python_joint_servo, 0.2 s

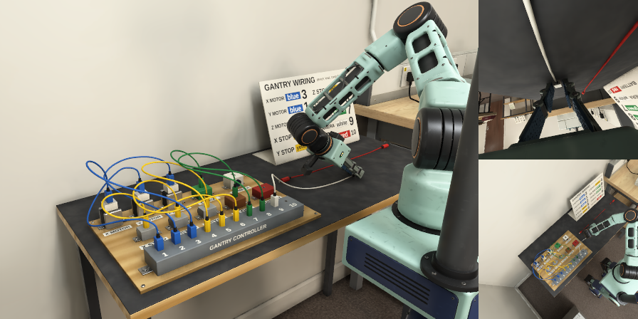R joints 50 61 52 122 -105 91 -23, 426 -258 23, 1 -79 -61, 100 2 -1, 24. Torso joints 308. Base. Camera -309 676 514, 76 -53 -37, -58 -82 -1
arm.servo_j([0.868, 1.061, 0.910, 2.129, -1.834, 1.594, -0.404])
arm.gripper.move(0.024)
torso.move(0.308)
base.move(0.000, 0.000, 0.000)

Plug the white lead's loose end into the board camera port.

arm.servo_j([0.873, 1.071, 0.912, 2.125, -1.842, 1.597, -0.407])
